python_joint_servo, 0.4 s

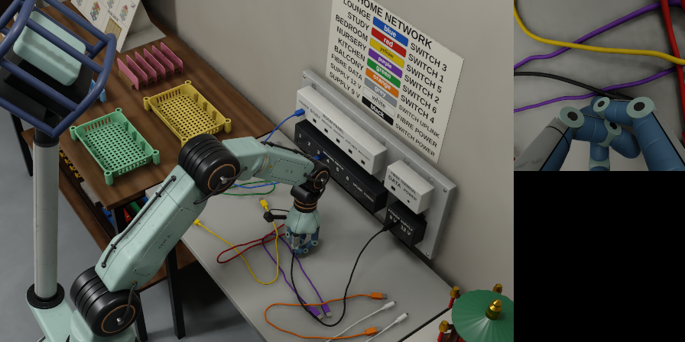R joints -2 30 88 -8 62 -24, 487 -9 14, -19 -12 -97, 84 50 -23, 14, tips 0 29 102, -10 -10 123, 2 -1 135. Torso joints 114. Base. Camera -269 -919 1465, 40 59 -70, 83 -56 1
arm.servo_j([-0.039, 0.522, 1.531, -0.138, 1.078, -0.422])
arm.gripper.move(0.014)
arm.move_thumb(0.000, 0.029, 0.102)
arm.move_index(-0.010, -0.010, 0.123)
arm.move_middle(0.002, -0.001, 0.135)
torso.move(0.114)
base.move(0.000, 0.000, 0.000)

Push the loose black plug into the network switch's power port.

arm.gripper.move(0.010)
arm.move_index(-0.003, -0.002, 0.135)
arm.move_middle(-0.015, 0.009, 0.146)
